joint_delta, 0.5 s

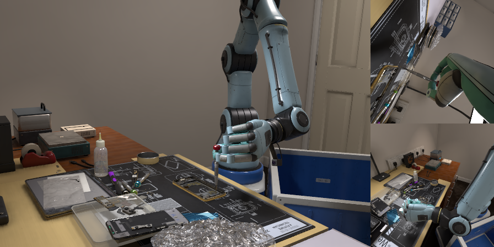R joints -114 -8 39 118 70 -71 -111, 284 523 118, 96 22 -17, -21 98 5, 0, tips 21 45 127, 22 66 130, 8 53 75, -12 51 66, -26 49 60. Camera 180 1314 361, 21 -96 -21, -98 -21 2

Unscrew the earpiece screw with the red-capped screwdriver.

R489611471389740358445500t501505498i500496498m500499501r500500500l501499501
